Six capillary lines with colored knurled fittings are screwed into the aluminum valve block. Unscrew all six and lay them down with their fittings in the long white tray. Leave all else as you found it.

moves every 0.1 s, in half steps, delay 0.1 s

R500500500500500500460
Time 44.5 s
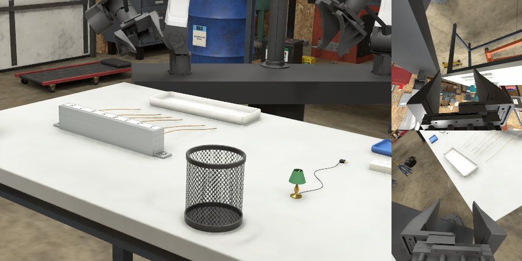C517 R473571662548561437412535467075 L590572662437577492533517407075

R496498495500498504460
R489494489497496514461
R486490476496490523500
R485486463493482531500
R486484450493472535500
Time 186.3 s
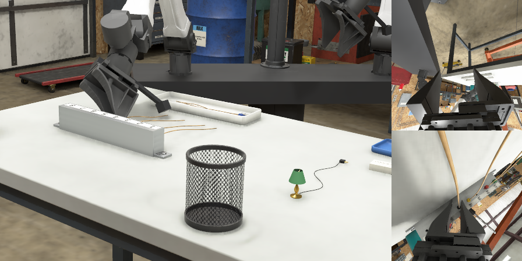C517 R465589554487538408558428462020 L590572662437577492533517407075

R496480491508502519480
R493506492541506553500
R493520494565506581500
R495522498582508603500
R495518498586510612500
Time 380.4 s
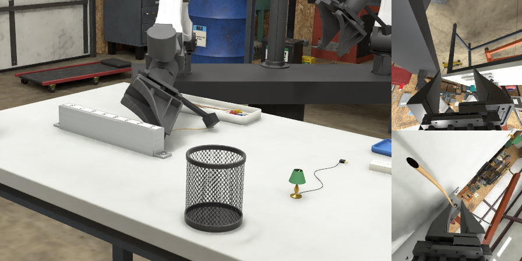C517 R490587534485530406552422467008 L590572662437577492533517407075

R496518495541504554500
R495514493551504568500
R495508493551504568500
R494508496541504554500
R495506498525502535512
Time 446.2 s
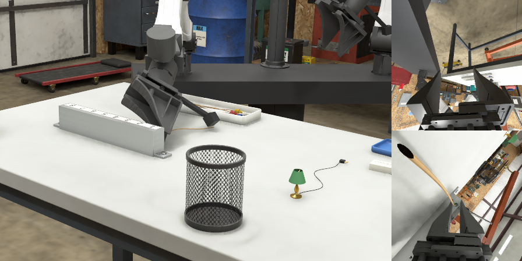C517 R490587536487527405549418470008 L590572662437577492533517407075

R498524505503500497500
hold
hold
R500498500515502520500
R501478497527504541500
R496494502548506565500
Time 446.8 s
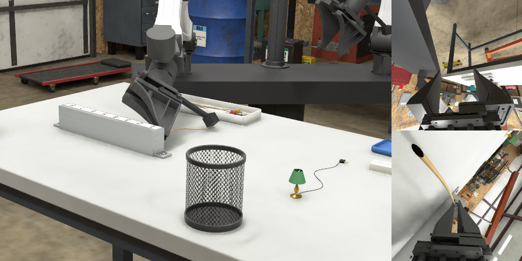C517 R490587536484532406555424465007 L590572662437577492533517407075

R499512507560506575500
R499514509556506570500
R499510509544504556500
R498498505525504535500
R502486504509502516500
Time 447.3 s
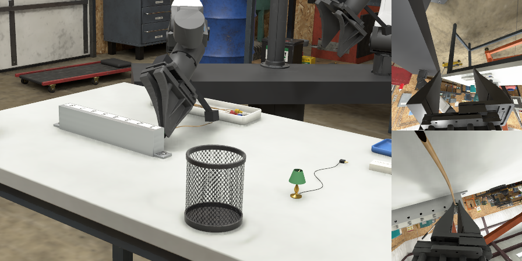C517 R490588537463550421577468444007 L590572662437577492533517407075

R502486499500502506500
hold
hold
hold
hold
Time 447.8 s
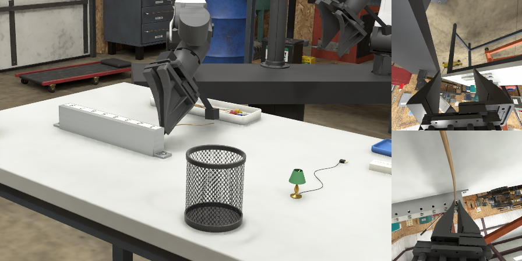C517 R491587537462549422577470444007 L590572662437577492533517407075

hold
hold
hold
hold
hold
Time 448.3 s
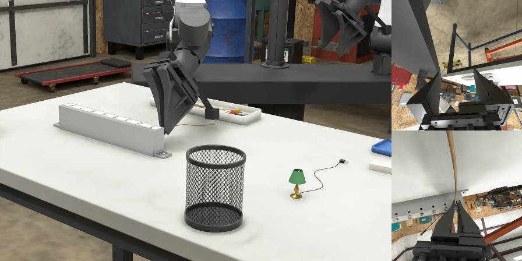C517 R491587537462549422577470444007 L590572662437577492533517407075

hold
R500492500
R504480500499498498500
R509468501498496496500
R507460501500492496500
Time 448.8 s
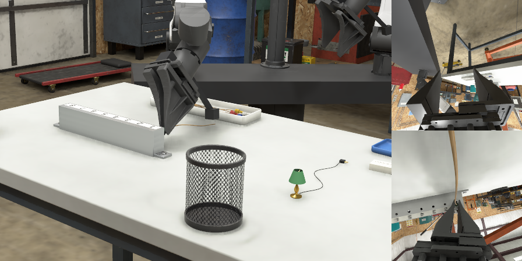C517 R491587537463550422577469444007 L590572662437577492533517407075

R497452503503488497500
R495444504503482497500
R486438503503476497500
R481436508504470498500
R479440511505464502500
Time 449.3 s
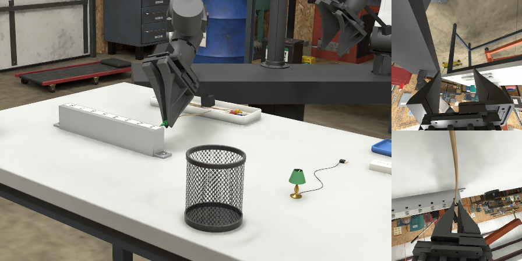C517 R490582539475556421584471454007 L590572662437577492533517407075

R479446517505458507500
R481452523506452510500
R482456529505446513500
R483460533507442517500
R483462537506440519500
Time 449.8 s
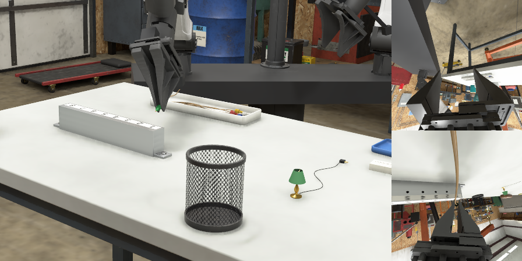C517 R486577544500561420596479484007 L590572662437577492533517407075

R483466539506440521500
R489468541505440522500
R496468545503440523500
R509476550505438522500
R524486555505438522500
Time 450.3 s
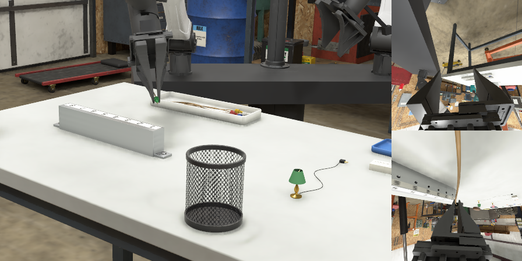C517 R486576553523568431596494527007 L590572662437577492533517407075

R538492562506438521500
R549494567504438520500
R575496578505438517500
R601498584506440515500
R613502582503448514500
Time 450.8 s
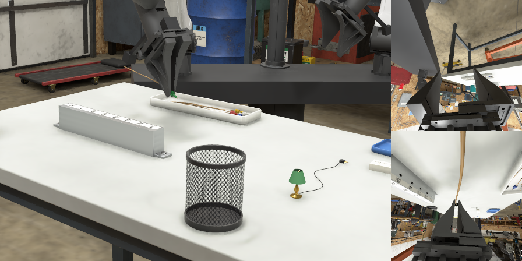C517 R497577567540576448576504565007 L590572662437577492533517407075

R610504574500458511500
R597504569500468506500
R585502561499478503500
R576500555498484501500
R566502551498488501500
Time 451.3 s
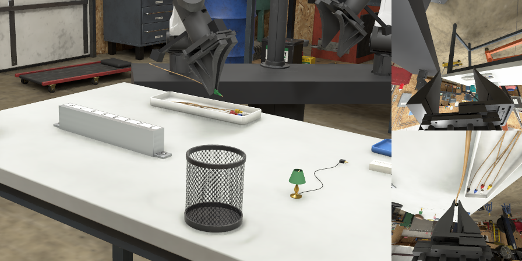C517 R517580581547579460559505581007 L590572662437577492533517407075

R553502545
R541502537497496499500
R532498530
R522496521
R513494512
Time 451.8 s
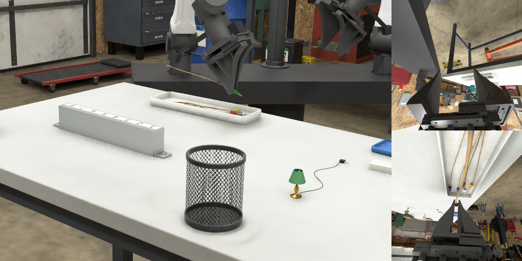C517 R526581589549579462556505583007 L590572662437577492533517407075

hold
hold
hold
R497496499494502496500
R492500497493504492500
R488508498490504487500
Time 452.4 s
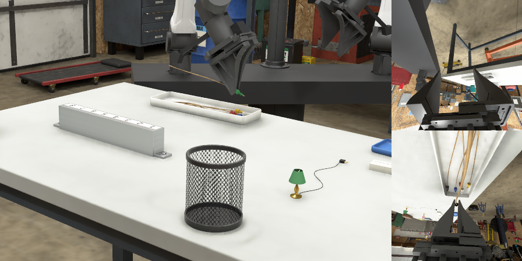C517 R526582589549578461556505583007 L590572662437577492533517407075

R481512497488506486500
R479516496487506484500
R481520497488506486500
R485526500490504487500
R488530503496504491500
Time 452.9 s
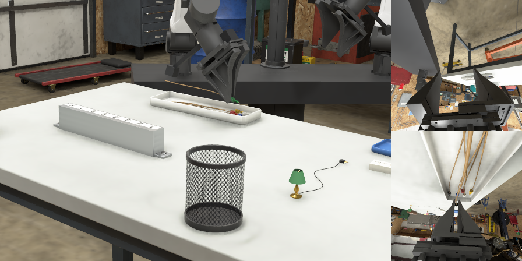C517 R523587589555570455559505580007 L590572662437577492533517407075

R493530505
R495530504500502496500
R497528503
R497524503503502497500
hold
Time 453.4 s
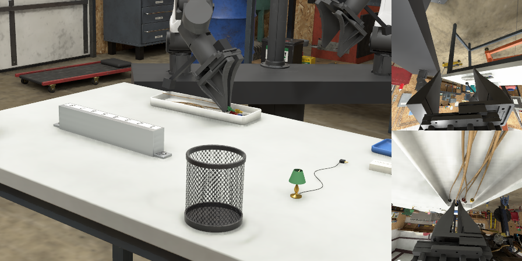C517 R522592589556568453560505580007 L590572662437577492533517407075

hold
hold
R497516503504500498510
R497516503504500498507
hold
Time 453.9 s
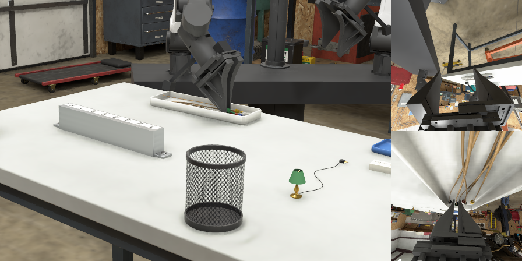C517 R521593589557568453560505579016 L590572662437577492533517407075

hold
R499506503
R497484497498500501500
R495458493494500502500
R488430498495500504500
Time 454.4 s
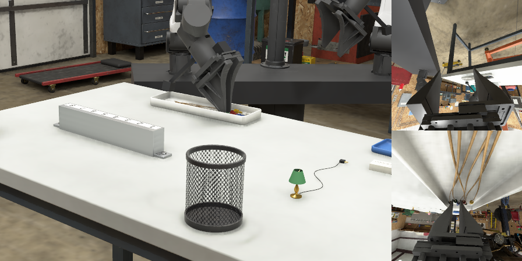C517 R522592589556568453560505580014 L590572662437577492533517407075

R482406503497500508500
R471388518501500513500
R460382534505498517525
R451388550508496520500
R447400556511496521500
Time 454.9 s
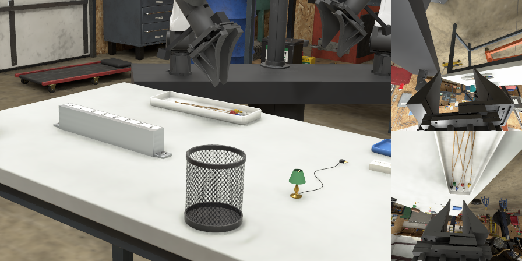C517 R516573594551575457559507581039 L590572662437577492533517407075

R446414554511496521500
R448426547510496520500
R454438540508496519500
R460448534506498515500
R469458525503498512500
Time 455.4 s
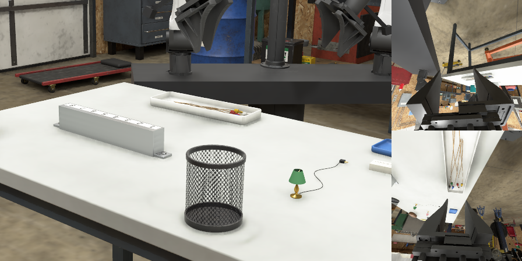C517 R506561604541584466555507583039 L590572662437577492533517407075

R477466518
hold
R491480504497500503500
hold
hold
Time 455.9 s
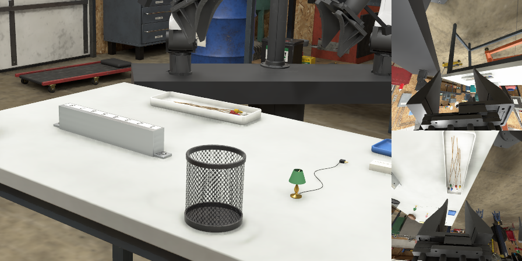C517 R504558607539586467555507583039 L590572662437577492533517407075

hold
hold
hold
hold
hold
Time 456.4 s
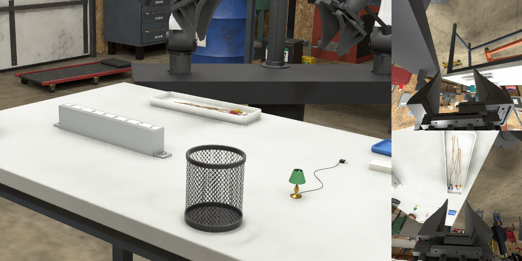C517 R504557607539586467555507583039 L590572662437577492533517407075

hold
hold
hold
hold
hold
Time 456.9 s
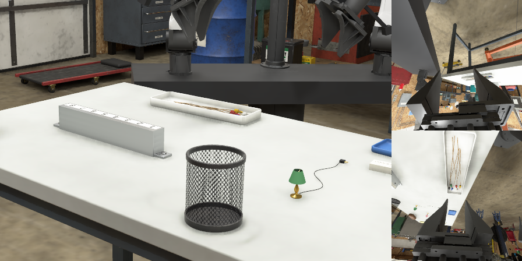C517 R504557607539586467555507583039 L590572662437577492533517407075

hold
hold
hold
hold
hold
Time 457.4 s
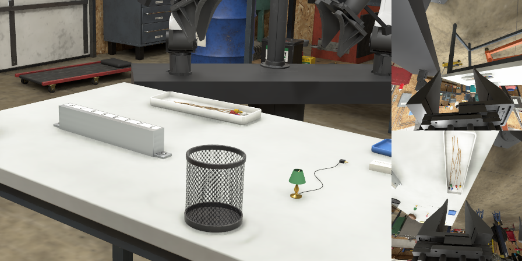C517 R504557607539586467555507583039 L590572662437577492533517407075

done
